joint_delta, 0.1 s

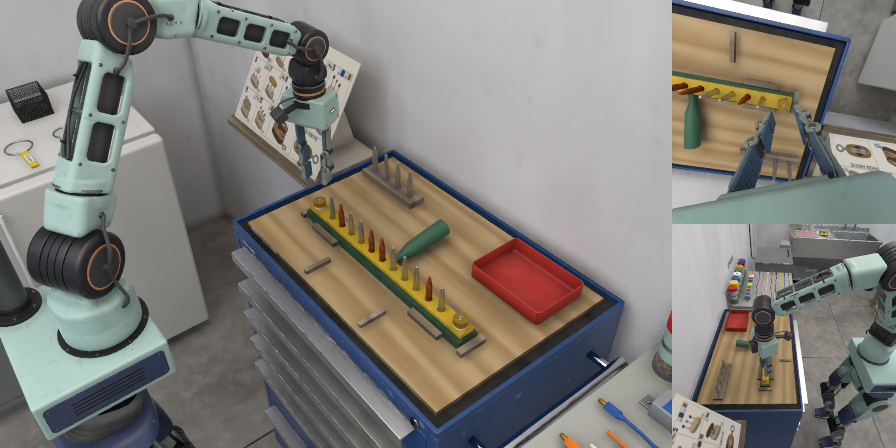R joints -31 29 -27 92 15 62 155, 537 103 138, 0 0 -100, -42 91 0, 35. Torso joints 439. Base. Camera -55 -866 905, 43 65 -63, 81 -58 -6

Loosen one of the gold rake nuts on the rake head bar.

R498506494500507498529500 B500500500
